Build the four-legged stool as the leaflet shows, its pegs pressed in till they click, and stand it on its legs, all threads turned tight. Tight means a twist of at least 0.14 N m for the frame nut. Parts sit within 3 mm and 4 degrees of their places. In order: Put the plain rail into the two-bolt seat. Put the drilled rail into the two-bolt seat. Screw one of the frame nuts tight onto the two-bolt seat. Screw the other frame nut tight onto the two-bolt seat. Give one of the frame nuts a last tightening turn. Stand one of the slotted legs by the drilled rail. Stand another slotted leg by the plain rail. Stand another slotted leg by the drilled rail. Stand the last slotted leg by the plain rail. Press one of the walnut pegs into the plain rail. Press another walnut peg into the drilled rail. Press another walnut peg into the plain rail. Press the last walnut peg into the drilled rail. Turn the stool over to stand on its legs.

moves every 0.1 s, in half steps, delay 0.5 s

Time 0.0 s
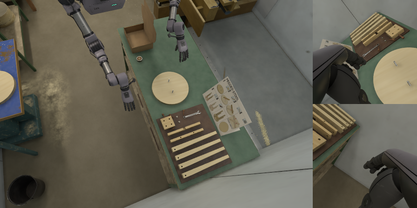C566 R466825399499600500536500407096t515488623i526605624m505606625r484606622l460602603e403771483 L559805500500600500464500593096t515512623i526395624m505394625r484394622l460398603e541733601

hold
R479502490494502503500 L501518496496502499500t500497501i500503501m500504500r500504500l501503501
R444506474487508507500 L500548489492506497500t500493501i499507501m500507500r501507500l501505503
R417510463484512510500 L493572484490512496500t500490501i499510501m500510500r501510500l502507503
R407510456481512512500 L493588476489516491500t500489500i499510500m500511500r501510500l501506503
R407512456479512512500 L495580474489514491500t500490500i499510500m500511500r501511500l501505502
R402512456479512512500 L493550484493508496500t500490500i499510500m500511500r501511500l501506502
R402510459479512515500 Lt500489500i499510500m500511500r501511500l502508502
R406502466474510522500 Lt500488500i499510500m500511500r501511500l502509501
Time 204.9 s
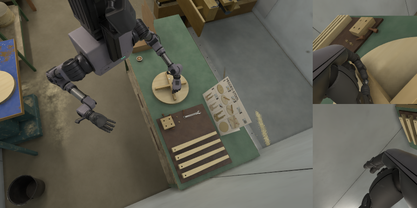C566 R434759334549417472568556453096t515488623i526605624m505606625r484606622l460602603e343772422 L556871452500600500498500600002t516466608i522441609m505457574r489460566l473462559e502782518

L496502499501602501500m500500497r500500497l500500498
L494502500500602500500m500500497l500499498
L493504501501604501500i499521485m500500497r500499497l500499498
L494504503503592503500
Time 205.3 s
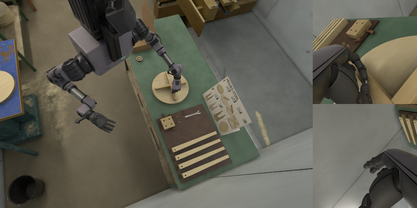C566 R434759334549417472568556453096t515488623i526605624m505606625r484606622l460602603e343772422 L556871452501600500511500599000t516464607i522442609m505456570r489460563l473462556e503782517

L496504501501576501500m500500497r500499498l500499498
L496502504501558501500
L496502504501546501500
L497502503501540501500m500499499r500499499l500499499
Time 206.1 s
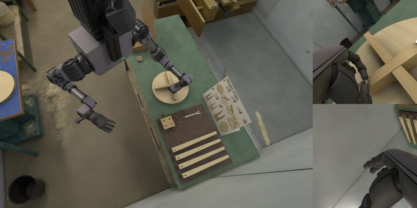C566 R434759334549417472568556453096t515488623i526605624m505606625r484606622l460602603e343772422 L555871451500600499598500518000t515465608i522442610m505456563r488459557l472461552e515790487

hold
hold
Lt502484492i499516490r500499500
L497502503500502500500t501494498i500506497
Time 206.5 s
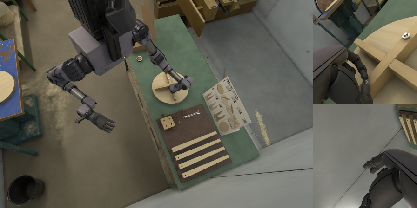C566 R434759334549417472568556453096t515488623i526605624m505606625r484606622l460602603e343772422 L555871451500600499600500494001t516465608i522442610m505455563r488458556l472460551e514792480

Lt500501500i500499500r500501500
Lr500501500
L499504501t500501500
Lt500501500i500499500
Lt500503500i500496500
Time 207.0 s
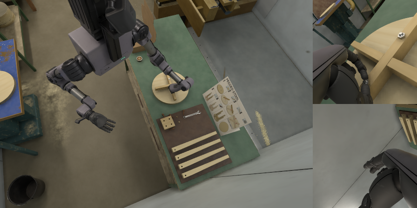C566 R434759334549417472568556453096t515488623i526605624m505606625r484606622l460602603e343772422 L555871451500600500599500488002t516465608i522442610m505455563r488458556l472460551e514792478

hold
Lt500503500i500496501
Li500497501
L500500500500494500500
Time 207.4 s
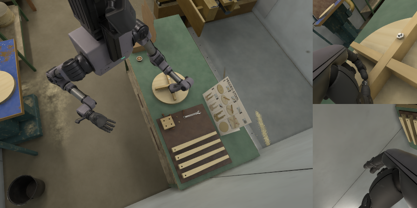C566 R434759335549417472568556453096t515488623i526605624m505606625r484606622l460602603e343772422 L554871452500600500599500487004t516467608i522441610m505455563r488458556l472460551e514792478

L500498500500462500500t500499500i500497501
L503496500501426499500
L506496503500410500500i500499500m500501503r500501503l500501502
L504498501497402500500i500501500m500501507r500501505l500501504
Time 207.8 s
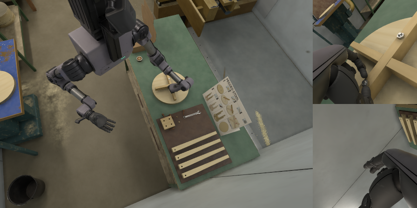C566 R434759335549417472568556453096t515488623i526605624m505606625r484606622l460602603e343772422 L554872452500600500599500487008t516470608i522438609m505455563r488458556l472460551e514792478

L503500503497402500500i500502499m500502507r500501505l500501504
L503500503497404500500m500500506r500501506l500501505
L503498503499404499500m500500505r500501505l500501504
L501498504499402499500m500499504r500500504l500501504
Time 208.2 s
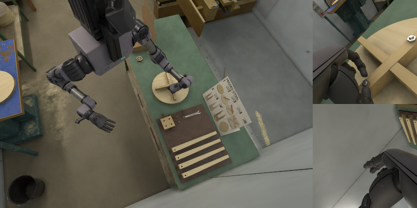C566 R434759334549417473568556453096t515488623i526605624m505606625r484606622l460602603e343772422 L555871452500600501599500515010t516470608i522436610m505455563r488458556l472460551e515791484

L501500504497404500500
L501500504497402500500
L500502503499404499500
L499504501497412497500
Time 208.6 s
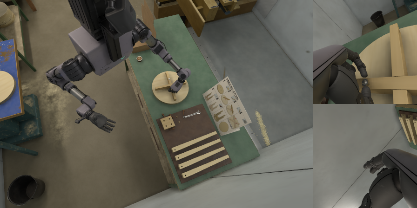C566 R434759335549417473568556453096t515488623i526605624m505606625r484606622l460602603e343772422 L555871452500600501564499577007t516470608i522437609m505457570r489460562l473461555e512786504

L499502499497444497500
L499500499500480497500
hold
hold
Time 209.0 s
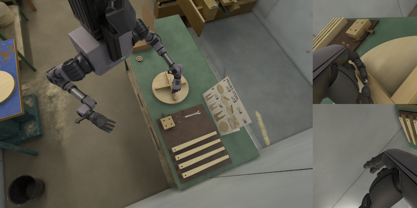C566 R434759335549417473568556453096t515488623i526605624m505606625r484606622l460602603e343772422 L556871453499600501495499600008t516469608i522437609m505456574r489460566l473462559e502782518

L500500503500486500500
L501498501500468500500
L500500500500458500500
L499502501500456497500
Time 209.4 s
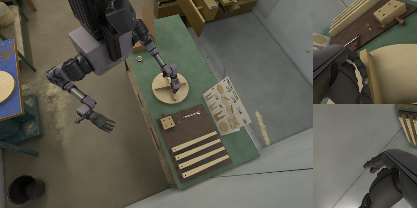C566 R434759334549417472568556453096t515488623i526605624m505606625r484606622l460602603e343772422 L556871453499600500454500589007t516469608i522437609m505456574r489460566l473462559e490784518

L499502501500472497500
L499502499
hold
hold
